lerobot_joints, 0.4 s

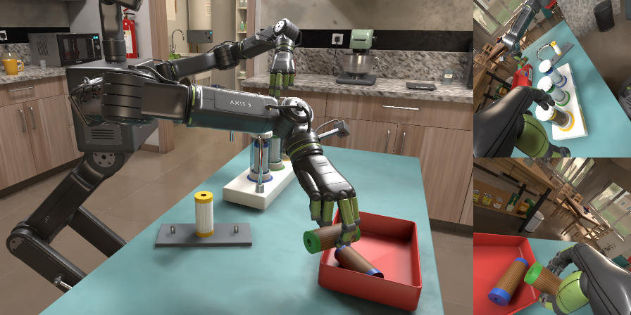R joints 113 56 -123 77 56 -77 91, 578 -540 97, 8 -19 -98, 42 -89 20, 32, tips 16 21 124, 24 67 126, 6 68 125, -10 43 56, -22 42 51. L joints 102 28 -79 71 125 -86 -49, 505 70 218, -1 -1 -100, 13 99 -1, 74, tips 15 -2 124, 23 -91 126, 6 -92 125, -10 -40 66, -21 -39 60. Torso joints 341. Base. Camera 435 -1069 432, -4 94 -35, 100 5 1
{"right_j1.pos": 113.3, "right_j2.pos": 56.2, "right_j3.pos": -123.4, "right_j4.pos": 76.7, "right_j5.pos": 55.8, "right_j6.pos": -76.5, "right_j7.pos": 90.9, "right_grip.pos": 33, "right_thumb_x.pos": 15.7, "right_thumb_y.pos": 20.9, "right_thumb_z.pos": 124.3, "right_index_x.pos": 23.8, "right_index_y.pos": 67.4, "right_index_z.pos": 125.7, "right_middle_x.pos": 6.1, "right_middle_y.pos": 67.8, "right_middle_z.pos": 125.0, "right_ring_x.pos": -10.0, "right_ring_y.pos": 42.7, "right_ring_z.pos": 55.8, "right_little_x.pos": -21.8, "right_little_y.pos": 41.5, "right_little_z.pos": 50.6, "left_j1.pos": 102.4, "left_j2.pos": 28.4, "left_j3.pos": -79.1, "left_j4.pos": 70.7, "left_j5.pos": 124.6, "left_j6.pos": -85.6, "left_j7.pos": -49.2, "left_grip.pos": 77, "left_thumb_x.pos": 15.3, "left_thumb_y.pos": -2.2, "left_thumb_z.pos": 124.5, "left_index_x.pos": 23.4, "left_index_y.pos": -91.4, "left_index_z.pos": 125.5, "left_middle_x.pos": 6.0, "left_middle_y.pos": -91.7, "left_middle_z.pos": 125.5, "left_ring_x.pos": -9.7, "left_ring_y.pos": -40.2, "left_ring_z.pos": 66.0, "left_little_x.pos": -21.4, "left_little_y.pos": -38.6, "left_little_z.pos": 59.8, "t1.pos": 341.5, "forward.pos": 0.0, "left.pos": 0.0, "turn_left.pos": 0.0}

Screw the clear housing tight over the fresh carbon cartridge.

{"right_j1.pos": 113.3, "right_j2.pos": 56.3, "right_j3.pos": -123.4, "right_j4.pos": 76.7, "right_j5.pos": 55.8, "right_j6.pos": -76.5, "right_j7.pos": 90.9, "right_grip.pos": 17, "right_thumb_x.pos": 17.1, "right_thumb_y.pos": 37.9, "right_thumb_z.pos": 120.4, "right_index_x.pos": 23.0, "right_index_y.pos": 57.7, "right_index_z.pos": 123.7, "right_middle_x.pos": 6.6, "right_middle_y.pos": 61.0, "right_middle_z.pos": 122.5, "right_ring_x.pos": -10.1, "right_ring_y.pos": 43.0, "right_ring_z.pos": 55.7, "right_little_x.pos": -21.4, "right_little_y.pos": 41.5, "right_little_z.pos": 50.5, "left_j1.pos": 102.4, "left_j2.pos": 28.2, "left_j3.pos": -79.1, "left_j4.pos": 70.5, "left_j5.pos": 124.6, "left_j6.pos": -85.5, "left_j7.pos": -49.2, "left_grip.pos": 78, "left_thumb_x.pos": 16.0, "left_thumb_y.pos": -1.8, "left_thumb_z.pos": 124.5, "left_index_x.pos": 23.5, "left_index_y.pos": -91.2, "left_index_z.pos": 125.6, "left_middle_x.pos": 6.1, "left_middle_y.pos": -92.3, "left_middle_z.pos": 125.8, "left_ring_x.pos": -9.8, "left_ring_y.pos": -40.3, "left_ring_z.pos": 65.8, "left_little_x.pos": -21.2, "left_little_y.pos": -38.5, "left_little_z.pos": 59.8, "t1.pos": 341.5, "forward.pos": 0.1, "left.pos": -0.9, "turn_left.pos": 9.8}
